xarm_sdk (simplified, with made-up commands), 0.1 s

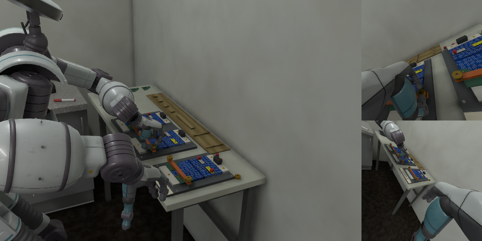R 297 -532 195, 0 0 -100, 83 56 0, 119, tips 21 -14 152, 30 130 154, 6 130 155. L 547 46 32, 6 4 -100, -93 -35 -7, 8, tips 25 -37 133, 27 -76 136, 9 -56 78. Base. Camera 41 -1286 824, 39 82 -42, 91 -42 2
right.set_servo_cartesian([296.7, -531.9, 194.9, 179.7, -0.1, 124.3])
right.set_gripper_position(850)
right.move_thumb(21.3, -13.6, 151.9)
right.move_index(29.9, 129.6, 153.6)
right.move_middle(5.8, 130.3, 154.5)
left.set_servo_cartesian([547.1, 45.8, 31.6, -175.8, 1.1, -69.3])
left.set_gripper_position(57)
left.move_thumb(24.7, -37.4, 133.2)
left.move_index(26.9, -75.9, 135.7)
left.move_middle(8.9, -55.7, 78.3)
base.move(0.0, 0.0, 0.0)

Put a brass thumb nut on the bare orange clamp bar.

right.set_servo_cartesian([296.8, -531.9, 195.1, 179.7, -0.1, 124.3])
right.move_thumb(21.2, -13.5, 151.9)
right.move_index(30.0, 129.5, 153.6)
right.move_middle(5.7, 130.2, 154.5)
left.set_servo_cartesian([548.0, 45.7, 28.7, -175.7, 1.1, -75.1])
left.set_gripper_position(0)
left.move_thumb(25.4, -45.2, 130.7)
left.move_index(28.4, -66.9, 131.4)
left.move_middle(8.9, -55.7, 78.2)
base.move(0.1, 0.0, 0.0)
